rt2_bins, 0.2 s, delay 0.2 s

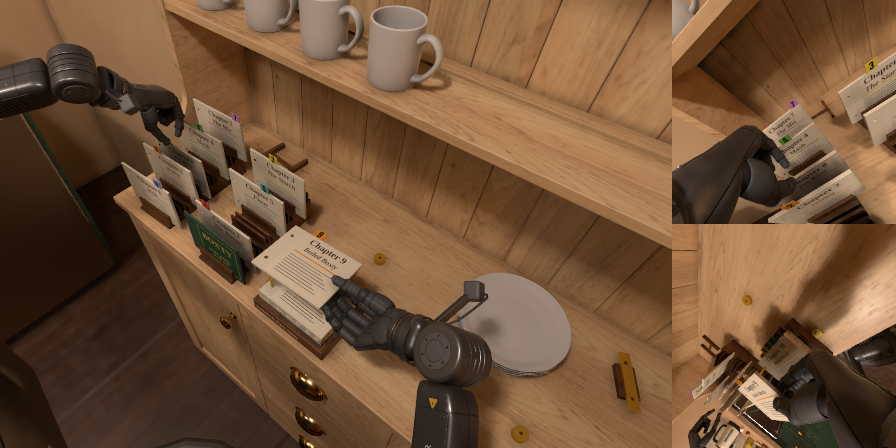R 478 -43 154, -12 99 6, 12 7 -99, 0, tips 15 38 125, 20 54 125, 3 52 125, -13 51 121, -27 50 109. L 448 448 170, 9 2 -100, -97 -21 -9, 5, tips 15 -32 125, 16 -62 125, 6 -43 74, -10 -40 66, -22 -39 60. Base. Camera 219 -300 726, 45 47 -76, 75 -66 3

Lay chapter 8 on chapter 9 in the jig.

0 129 127 128 128 128 128 255 128 128 128 128 128 128 128 128 128 128 128 128 128 128 128 128 127 128 128 128 128 242 128 128 128 128 128 128 128 128 128 128 128 128 128 128 128 128 128 128
